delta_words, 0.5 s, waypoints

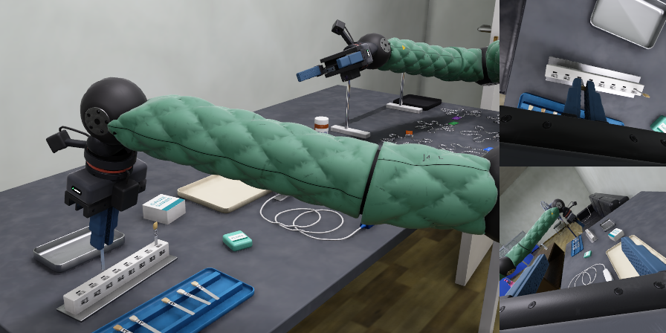R 158 251 1256, -69 7 -72, -65 38 65, 110. L -221 398 747, -21 97 14, 55 0 84, 7. Camera 495, 0 36 93, 100 1 0

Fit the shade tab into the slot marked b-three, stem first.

R right 0 tipaway 0 L right 28 up 8 away 42 tipaway 0 close 7
